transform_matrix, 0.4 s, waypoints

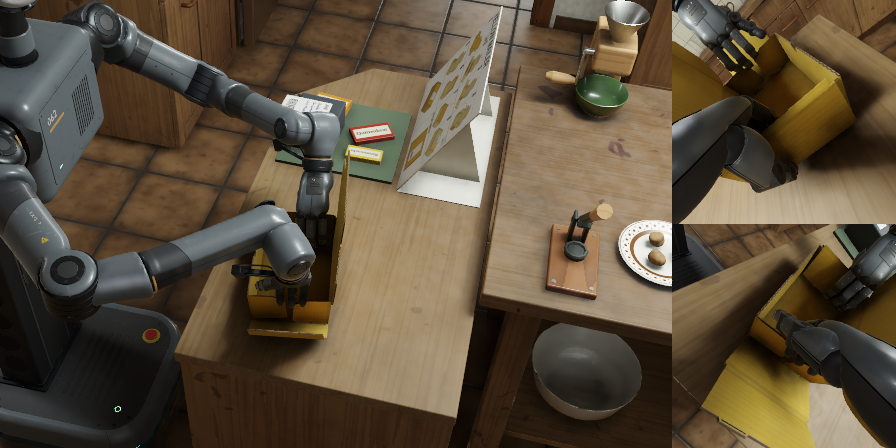R 601 -203 874, 9 -32 -94, -17 93 -33, 0, tips 67 95 80, 27 81 105, 6 85 111, -16 79 105. L 584 67 828, 5 -1 -100, -14 99 -2, 32, tips 17 -32 123, 27 -80 124, 6 -80 124, -15 -77 121. Base. Camera 861 -1195 2179, -12 69 -72, 98 21 4
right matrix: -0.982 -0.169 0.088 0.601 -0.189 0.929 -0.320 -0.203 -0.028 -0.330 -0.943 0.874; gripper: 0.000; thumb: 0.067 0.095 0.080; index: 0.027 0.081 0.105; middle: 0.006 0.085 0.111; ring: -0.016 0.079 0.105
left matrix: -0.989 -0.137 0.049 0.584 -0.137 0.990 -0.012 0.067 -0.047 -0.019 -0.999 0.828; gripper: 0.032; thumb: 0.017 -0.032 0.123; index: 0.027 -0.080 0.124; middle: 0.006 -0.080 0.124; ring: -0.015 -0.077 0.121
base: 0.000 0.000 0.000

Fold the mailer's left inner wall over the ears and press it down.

right matrix: -0.983 -0.172 0.070 0.602 -0.186 0.920 -0.346 -0.205 -0.004 -0.352 -0.936 0.864; thumb: 0.067 0.096 0.079; index: 0.027 0.083 0.106; middle: 0.006 0.084 0.111; ring: -0.016 0.084 0.107
left matrix: -0.989 -0.142 0.040 0.585 -0.143 0.990 -0.011 0.068 -0.038 -0.016 -0.999 0.823; gripper: 0.000; thumb: 0.021 -0.066 0.107; index: 0.024 -0.055 0.119; middle: 0.006 -0.066 0.122; ring: -0.015 -0.068 0.120
base: 0.000 0.000 0.002
